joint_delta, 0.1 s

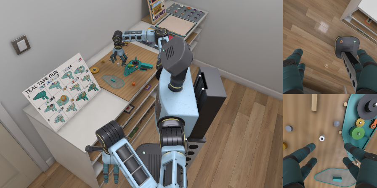R joints 36 94 -46 89 -86 80 18, 383 -561 72, -1 0 -100, -93 37 1, 61, tips 18 -38 131, 19 38 131, -19 38 131, -19 -38 131. L joints 168 85 -131 127 -62 115 -44, 303 329 297, 0 0 -100, 0 -100 0, 112, tips 19 66 131, 19 -66 131, -19 -66 131, -19 66 131. Torso joints 648. Base. Camera 227 640 1064, -2 -66 -75, -100 -3 6

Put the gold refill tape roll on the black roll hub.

R571334554415363609402501t500500500i500501500m500501500r500499500 L500501500500500501500500 B500500500
